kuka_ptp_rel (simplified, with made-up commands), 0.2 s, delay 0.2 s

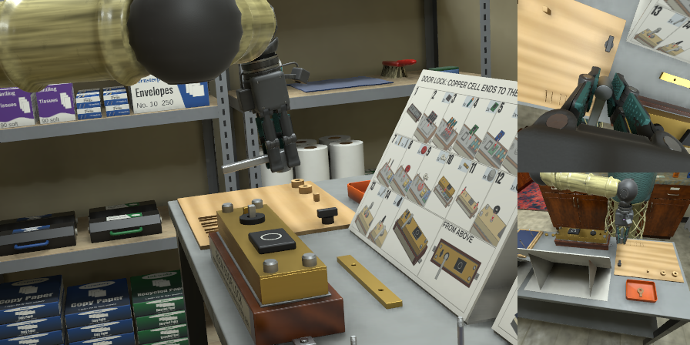R joints 91 30 89 109 -98 -87 75, 700 19 138, 14 1 -99, 8 -100 0, 23. Torso joints 672. Camera 509 -1206 381, 12 97 -21, 99 -14 -8

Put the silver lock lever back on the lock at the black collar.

PTP_REL {A1 0.32, A2 5.16, A3 0.56, A4 3.43, A5 2.00, A6 -1.04, A7 -1.76}
GRIP(0.0)
